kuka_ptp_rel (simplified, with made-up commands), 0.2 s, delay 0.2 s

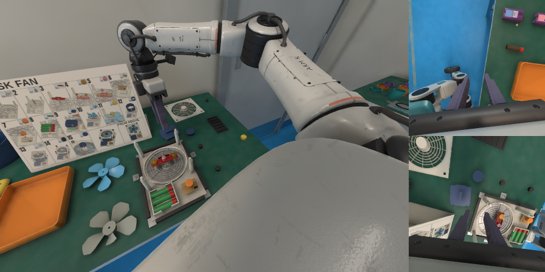R joints 106 33 -102 77 -72 94 -39, 518 -197 117, -10 1 -99, -99 12 10, 38. L joints 107 80 -87 130 105 -103 -38, 316 327 135, 0 0 -100, 100 1 0, 40. Torso joints 274. Base. Head -42 46. Camera 130 -54 444, 52 -46 -72, -67 -74 0

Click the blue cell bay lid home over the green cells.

R: PTP_REL {A1 -2.54, A2 0.70, A3 -0.76, A4 -0.04, A5 -2.49, A6 -3.83, A7 -1.54}
L: PTP_REL {A1 0.01, A2 0.05, A3 0.00, A4 0.04, A5 0.00, A6 0.01, A7 -0.01}
